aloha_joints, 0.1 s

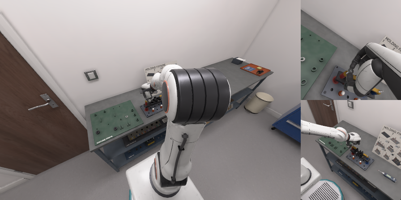R joints 25 1 124 32 28 -62, 566 -144 153, 2 2 -100, 100 -3 2, 7, tips 24 45 154, 26 84 156, 9 64 89, -14 60 80, -31 59 72. Torso joints 525. Base. Head -28 45. Camera 13 117 745, 63 -34 -70, -47 -88 0
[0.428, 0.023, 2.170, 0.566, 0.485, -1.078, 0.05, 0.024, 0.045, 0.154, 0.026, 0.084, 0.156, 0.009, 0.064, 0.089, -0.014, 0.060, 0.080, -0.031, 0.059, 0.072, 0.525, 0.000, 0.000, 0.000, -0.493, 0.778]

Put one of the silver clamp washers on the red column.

[0.422, 0.028, 2.184, 0.593, 0.454, -1.094, 0.00, 0.025, 0.049, 0.153, 0.026, 0.079, 0.154, 0.009, 0.064, 0.089, -0.014, 0.060, 0.079, -0.030, 0.059, 0.072, 0.525, 0.000, 0.000, 0.000, -0.492, 0.778]
